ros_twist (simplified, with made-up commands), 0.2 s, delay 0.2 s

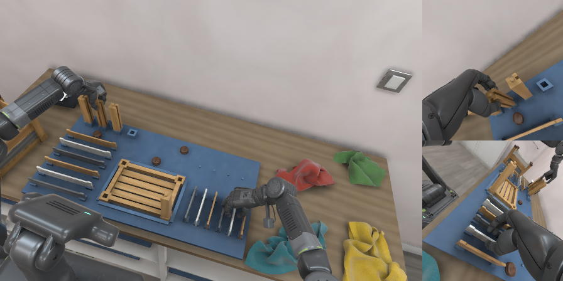R 443 -319 77, 0 0 -100, 1 100 0, 19, tips 15 30 124, 24 64 126, 6 65 125, -10 40 66, -21 39 59. L 696 304 163, 1 0 -100, -100 0 -1, 23, tips 15 -26 124, 24 -64 126, 6 -64 125, -10 -40 61, -21 -40 55. Base. Camera -29 -242 1003, 64 7 -77, 24 -96 11

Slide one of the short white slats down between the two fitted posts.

right_twist: {linear: {x: -0.001, y: 0.000, z: -0.051}, angular: {x: 0.00, y: 0.00, z: 0.00}}
right_gripper: {position: 0.004}
right_thumb: {thumb_x: 0.000, thumb_y: 0.014, thumb_z: 0.000}
right_index: {index_x: 0.000, index_y: -0.020, index_z: 0.000}
right_middle: {middle_x: 0.000, middle_y: -0.021, middle_z: 0.003}
right_ring: {ring_x: 0.000, ring_y: 0.000, ring_z: 0.000}
right_little: {little_x: 0.000, little_y: 0.000, little_z: 0.000}
left_twist: {linear: {x: -0.027, y: -0.011, z: 0.113}, angular: {x: 0.00, y: -0.03, z: -0.13}}
left_gripper: {position: 0.008}
left_thumb: {thumb_x: 0.000, thumb_y: 0.000, thumb_z: 0.000}
left_index: {index_x: 0.000, index_y: 0.000, index_z: 0.000}
left_middle: {middle_x: 0.000, middle_y: 0.000, middle_z: 0.000}
left_ring: {ring_x: 0.000, ring_y: -0.003, ring_z: -0.005}
left_little: {little_x: -0.002, little_y: -0.004, little_z: -0.005}
cmd_vel: {linear: {x: 0.000, y: 0.000}, angular: {z: 0.00}}
